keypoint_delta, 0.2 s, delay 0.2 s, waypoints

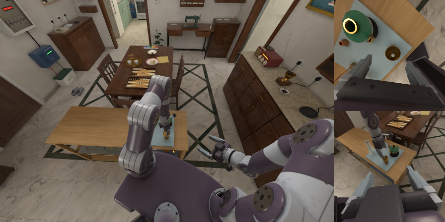R 219 619 227, -53 56 63, 75 -3 66, 94. L -12 823 426, 3 100 7, 41 5 -91, 94. Base. Camera 1005, 0 81 59, 100 0 0

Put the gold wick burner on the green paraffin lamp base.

R500500500 L513520507527495508461505464 B501500500
